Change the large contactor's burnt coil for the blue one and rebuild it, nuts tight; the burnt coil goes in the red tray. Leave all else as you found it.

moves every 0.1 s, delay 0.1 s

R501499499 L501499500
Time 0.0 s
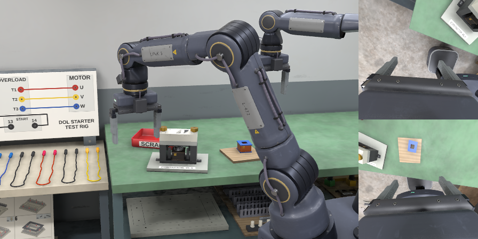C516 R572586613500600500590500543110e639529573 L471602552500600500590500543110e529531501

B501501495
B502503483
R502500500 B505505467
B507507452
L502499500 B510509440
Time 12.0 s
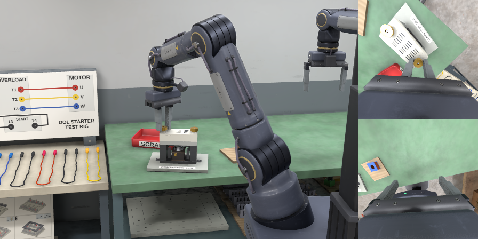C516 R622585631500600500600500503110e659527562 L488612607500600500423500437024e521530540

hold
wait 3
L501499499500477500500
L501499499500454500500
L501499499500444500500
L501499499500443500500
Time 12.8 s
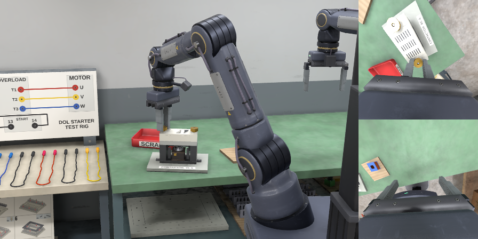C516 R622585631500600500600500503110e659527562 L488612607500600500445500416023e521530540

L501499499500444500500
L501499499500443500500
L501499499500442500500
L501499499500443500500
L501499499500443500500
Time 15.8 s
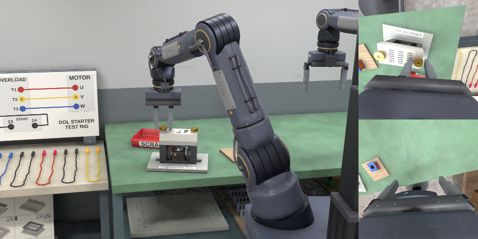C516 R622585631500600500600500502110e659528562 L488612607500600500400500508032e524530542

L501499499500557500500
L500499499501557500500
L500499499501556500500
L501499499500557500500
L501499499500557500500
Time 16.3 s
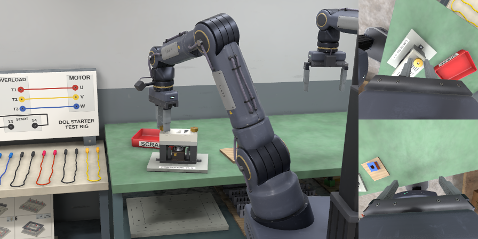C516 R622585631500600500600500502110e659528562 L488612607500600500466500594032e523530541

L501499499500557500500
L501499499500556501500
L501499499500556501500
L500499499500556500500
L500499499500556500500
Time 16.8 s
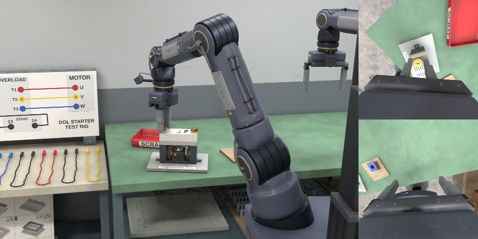C516 R622585631500600500600500503110e659528562 L488612607500600500563500578032e523530540

L501499500500557500500
L501499499500557500500
L501499499500557500500
L501499499500558501500
L501499499500556501500
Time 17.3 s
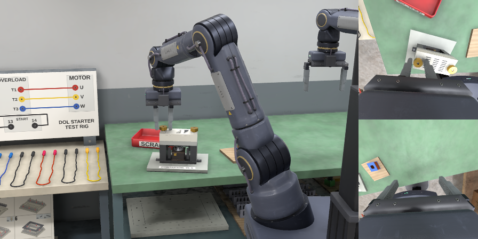C516 R622585631500600500600500503110e659528562 L488612607500600500600500497032e522530540

L501499499500557500500
L501499499500557500500
L501499499500558500500
L501499499500557500500
L501499499500557500500
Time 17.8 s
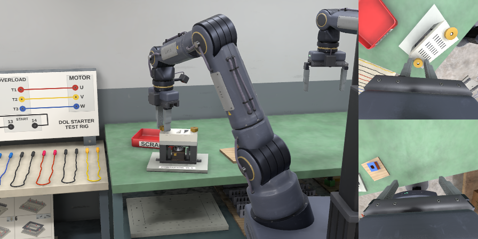C516 R622585631500600500600500503110e659528562 L488612607500600500540500408032e522530540

L501500499500557500500
L501499499500557500500
L500499499501556500500
L500499499501553500468
L501499499500539500500
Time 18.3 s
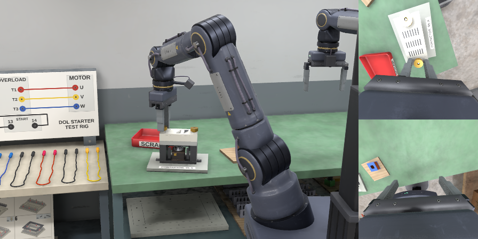C516 R622585631500600500600500503110e659528562 L488612607500600500442500418032e521530540

L501499499500520501500
hold
L501499499500502500500
hold
hold
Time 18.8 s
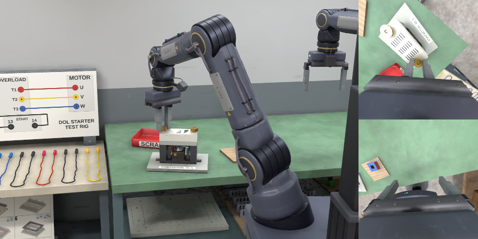C516 R622585631500600500600500503110e659528562 L488612607500600500422500437022e521530540

hold
hold
L501499499500477500500
L501499499500454500500
L501499499500444500500
L501499499500443500500
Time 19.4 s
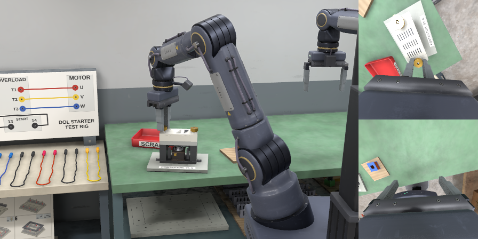C516 R622585631500600500600500502110e659528562 L488612607500600500463500407022e521530540

L501499499500443500500
L501499499500444500500
L501499499500443500500
L501499499500444500500
L501499499500443500500
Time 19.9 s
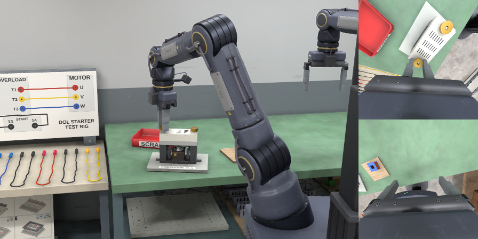C516 R622585631500600500600500502110e659528562 L488612607500600500561500421022e522530540

L501499499500443500500
L501499499500443500500
L501499499500443500500
L501499499500443500500
L501499499500443500500
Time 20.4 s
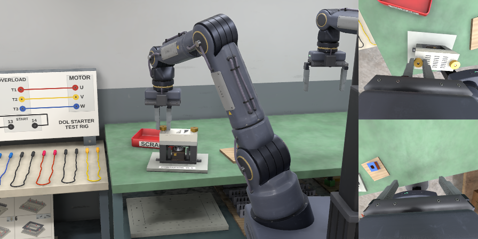C516 R622585631500600500600500503110e659528562 L488612607500600500599500511022e523530541

L501499499500443500500
L501499499500443500500
L501499499500444500500
L501499499500443500500
L501499499500444500500
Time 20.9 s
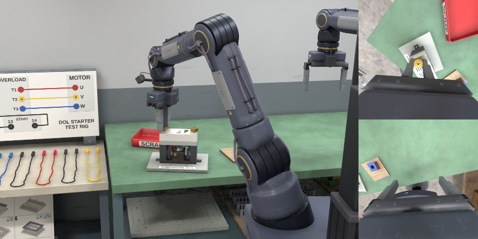C516 R622585631500600500600500503110e659528562 L488612607500600500551500586022e523530541

L501499499500443500500
L501499499500444500500
L501499499500442500500
L501499499500443500500
L501499499500443500500
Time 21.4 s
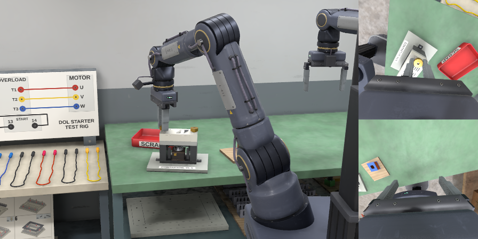C516 R622585631500600500600500503110e659528562 L488612607500600500452500588022e524530541

L501499499500443500500
L501499499500443500500
L501499499500444500500
L501499499500445500510e498500499
L501499499500462500509
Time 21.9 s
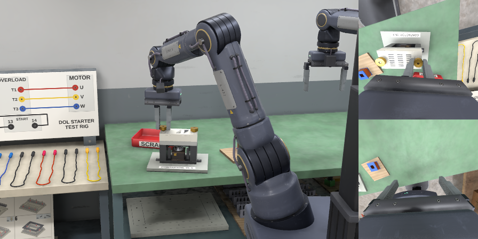C516 R622585631500600500600500503110e659528562 L488612607500600500400500505022e524529542

L501499499500483500500
L501499499500515500500
L501499499500541500500
L501499499500554500500
L501499499500556500500
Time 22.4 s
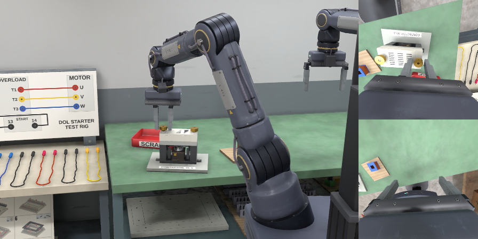C516 R622585631500600500600500502110e659527562 L488612607500600500404500529031e523529541

L501499499500557500500
L501499499500557500500
L501499499500558500500
L501499499500558500500
L500499499500557500500
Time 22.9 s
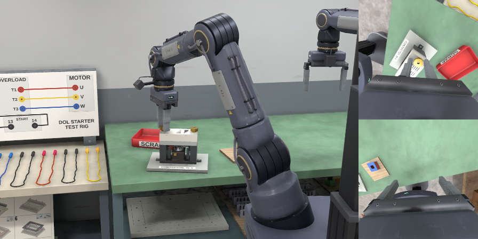C516 R622585631500600500600500503110e659527562 L488612607500600500466500594031e523530541

L500499499500556500500
L501499499500556500500
L501499499500557500500
L501499499500557500500
L500499499500556500500
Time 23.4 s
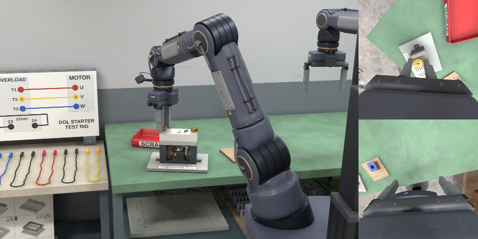C516 R622585631500600500600500503110e659527562 L488612607500600500570500571031e522530540

L501499499500557500500
L501499500500556500500
L501499499500556500500
L501499499500557500500
L501499499500557500500
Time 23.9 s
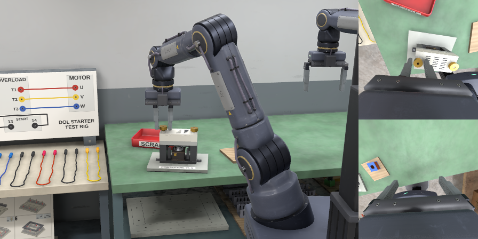C516 R622585631500600500600500503110e659527562 L488612607500600500597500477031e522530540

L501499499501558500500
L501499499501557500500
L501499499500556501500
L501499499500556501500
L501500499500557500500
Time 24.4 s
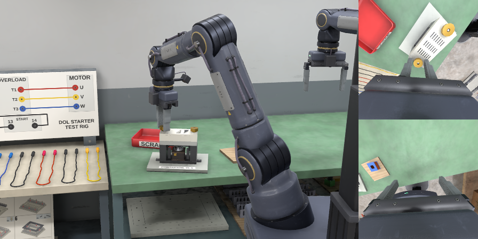C516 R622585631500600500600500503110e659527562 L488612607500600500539500408031e522530540

L500499499500556500500
L500499499500556500500
L501499499500557500500
L501499499500554500469
L501499499500537500500
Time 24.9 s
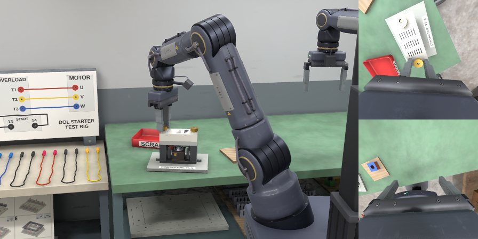C516 R622585631500600500600500503110e659527562 L488612607500600500442500418031e521530540

L501499499501521500500
hold
L501499499500502500500
hold
hold
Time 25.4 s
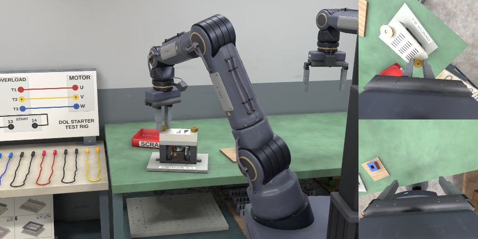C516 R622585631500600500600500503110e659527562 L488612607500600500422500437024e521530539

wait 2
L501499499500477500500
L501499499500454500500
L501499499500442500500
L501499499500443500500
L501499499500442500500
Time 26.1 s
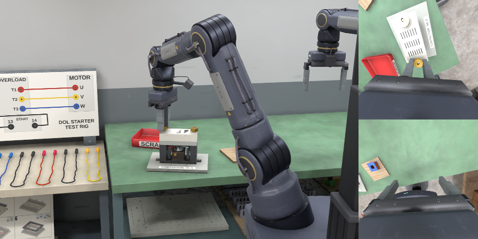C516 R622585631500600500600500502110e659527562 L488612607500600500464500407024e521530540

L501499499500442500500
L501499499500442500500
L501499499500443500500
L501499499500441500500
L501499499500442500500
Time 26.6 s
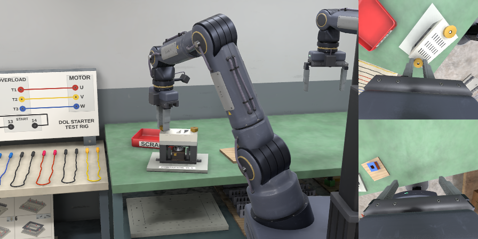C516 R622585631500600500600500502110e659527562 L488612607500600500562500422024e522530540

L501499499500443500500
L501499499500442499500
L501499499500443499500
L501499499500442500500
L501499499500442500500
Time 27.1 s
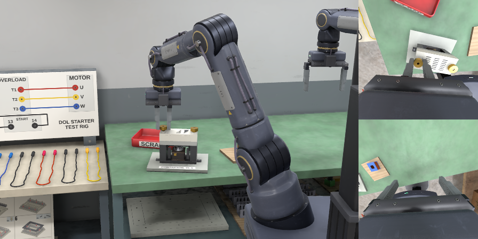C516 R622585631500600500600500502110e659527562 L488612607500600500597500525024e523530541

L501499499501443500500
L501499499501443500500
L501499499501443500500
L502499499501441500500
L502499499501443500500
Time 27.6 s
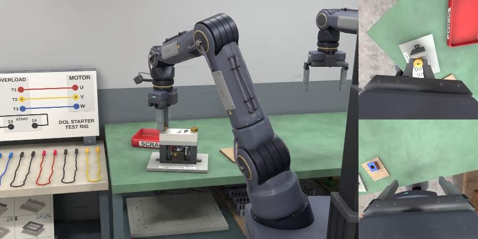C516 R622585631500600500600500503110e659527562 L488612607500600500537500593024e523530541

L502499499501443500500
L502499499501442500500
L502498499501442500500
L502498499501443500500
L501498499501443500500
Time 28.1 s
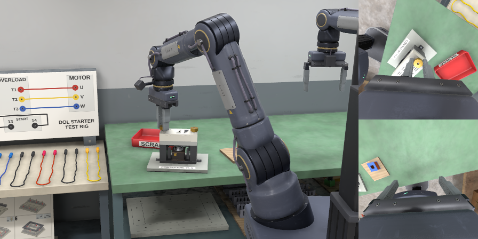C516 R622585631500600500600500503110e659527562 L488612607500600500431500573024e524529541

L501497499501442500500
L501497500500443500500
L501496500500446500500
L501496500500466501500
L501496500500486501500
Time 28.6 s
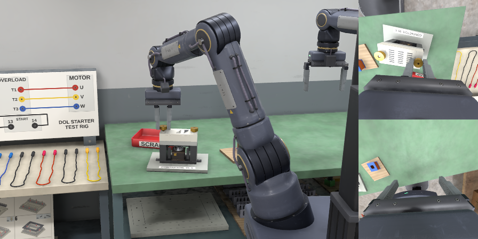C516 R622585631500600500600500503110e659527561 L488612607500600500401500489024e524529542

hold
hold
L501497499500501501510
L501499499500505501508
L501499499500524501500
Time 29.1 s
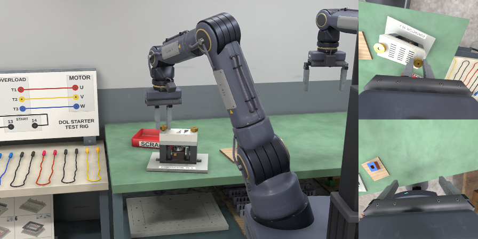C516 R622585631500600500600500503110e659527562 L488612607500600500402500478024e524529542

L501499500500544501500
L501499499500555500500
L501500499500557500500
L500499498500558500500
L500499498500558500500
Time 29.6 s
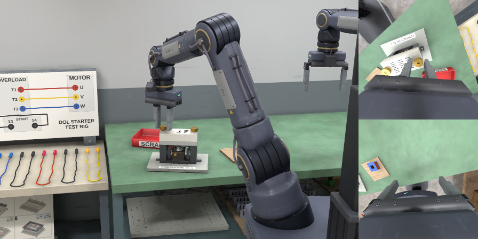C516 R622585631500600500600500502110e659527562 L488612607500600500425500566032e524529541

L501499499500557500500
L501499500500557500500
L501499499500556500500
L501499499500558500500
L501499499500558500500
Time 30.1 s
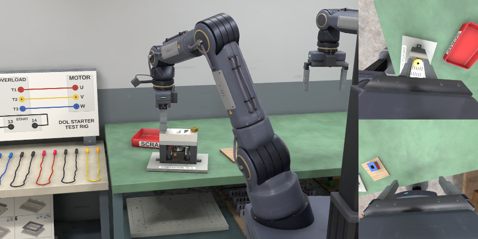C516 R622585631500600500600500503110e659527562 L488612607500600500507500600032e523529541

L501499499500558500500
L501499499501558500500
L500499499500557500500
L501499499500559500500
L501500499500557500500
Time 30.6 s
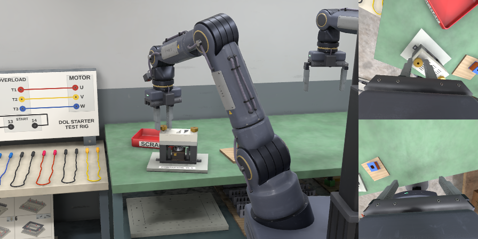C516 R622585631500600500600500503110e659527562 L488612607500600500594500534032e523530541

L501499499500558500500
L501499499500557501500
L500499499500557501500
L501499499500558500500
L501499499500557500500
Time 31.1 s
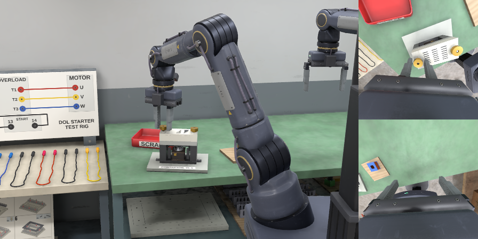C516 R622585631500600500600500503110e659527562 L488612607500600500583500444032e522530540

L501499499500557500500
L501499499500557500500
L501499499500557500500
L501499499500558500500
L501499499500555500469
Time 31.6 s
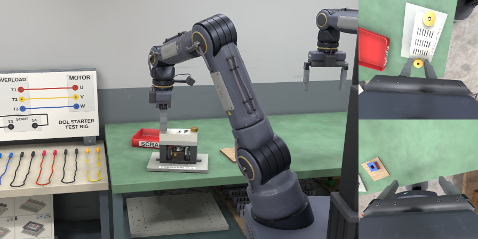C516 R622585631500600500600500503110e659527562 L488612607500600500484500401032e522530540

L501499499501539500500
L500499499501519500500
L500499499500507500500
hold
L501499499
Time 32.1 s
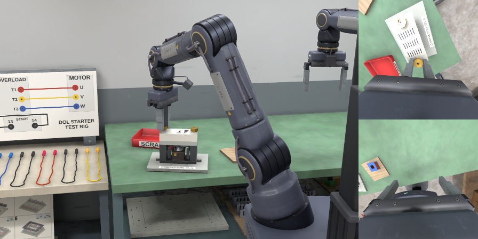C516 R622585631500600500600500503110e659527562 L488612607500600500448500415024e522530540

hold
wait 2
L501499499500478500500
L501499499500457500500
L501499499500447500500
L501499499500446500500
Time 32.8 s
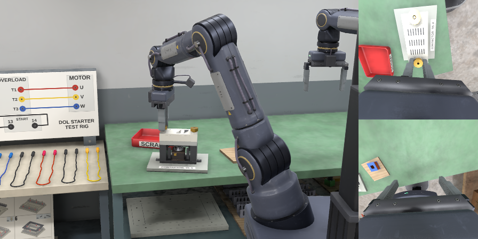C516 R622585631500600500600500503110e659527562 L488612607500600500485500401023e522530540

L501499499500446500500
L501499499500446500500
L501499499500446500500
L501499499500446500500
L501499499500445500500
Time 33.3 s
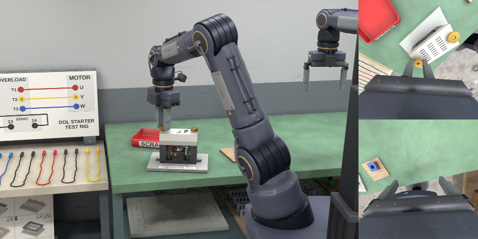C516 R622585631500600500600500502110e659527562 L488612607500600500580500440023e522530540

L501499499500445500500
L501499499500445500500
L501499499501446500500
L501499499501446500500e498501499
L501499499500447500500
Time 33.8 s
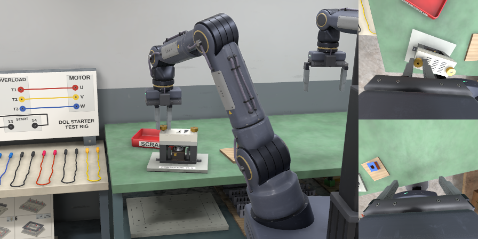C516 R622585631500600500600500503110e659527562 L488612607500600500597500524023e523530541

L501499499501446500500
L501499499501446500500
L501499499500446500500
L501499499501446500500
L501499499501446500500
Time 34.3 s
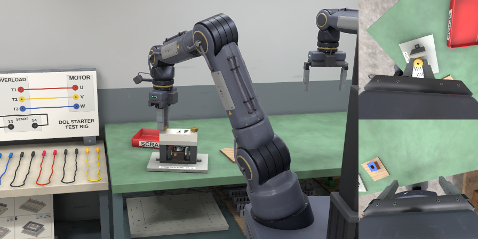C516 R622585631500600500600500503110e659527562 L488612607500600500526500597023e523530541

L501499499500445500500
L501499499500446500500
L501499499501447500500
L501499499501447500500
L501498499500446500500
